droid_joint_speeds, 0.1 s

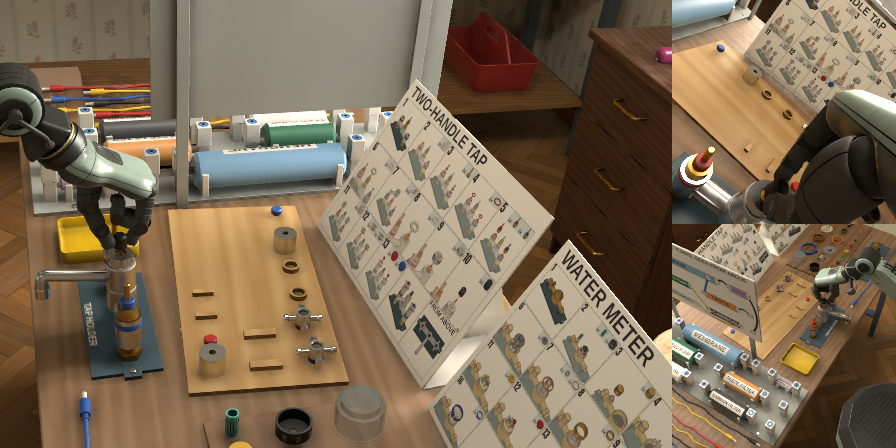R joints -17 -10 131 1 -83 -2, 456 138 155, 0 0 -100, 95 32 0, 3, tips 19 41 148, 21 72 150, 8 54 76, -14 51 67. Torso joints 757. Base. Camera 620 -978 929, 10 83 -55, 99 -6 9

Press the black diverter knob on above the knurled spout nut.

[0.00, -0.01, -0.04, 0.00, 0.05, 0.00, 1.00, 0.000, 0.000, 0.000, 0.000, 0.000, 0.000, 0.000, 0.000, 0.000, 0.000, 0.000, 0.000, -0.001, 0.000, 0.000, 0.00]
